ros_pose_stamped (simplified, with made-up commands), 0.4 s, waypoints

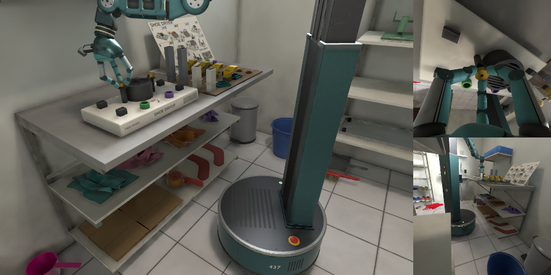R 605 114 929, -12 -18 -98, -51 -83 22, 22, tips 0 -19 152, 16 9 152, -17 10 152. Base. Camera 204 947 1199, 10 -86 -50, -99 -10 -2
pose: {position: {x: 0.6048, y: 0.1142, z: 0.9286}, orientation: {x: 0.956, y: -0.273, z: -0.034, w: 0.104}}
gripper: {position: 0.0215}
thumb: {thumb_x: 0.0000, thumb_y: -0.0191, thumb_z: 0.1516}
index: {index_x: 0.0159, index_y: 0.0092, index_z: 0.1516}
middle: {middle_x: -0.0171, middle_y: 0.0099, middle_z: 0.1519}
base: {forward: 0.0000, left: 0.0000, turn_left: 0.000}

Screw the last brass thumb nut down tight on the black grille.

pose: {position: {x: 0.6062, y: 0.1140, z: 0.9292}, orientation: {x: 0.849, y: -0.518, z: -0.052, w: 0.088}}
gripper: {position: 0.0067}
thumb: {thumb_x: 0.0000, thumb_y: -0.0049, thumb_z: 0.1445}
index: {index_x: 0.0009, index_y: -0.0018, index_z: 0.1426}
middle: {middle_x: -0.0020, middle_y: -0.0012, middle_z: 0.1428}
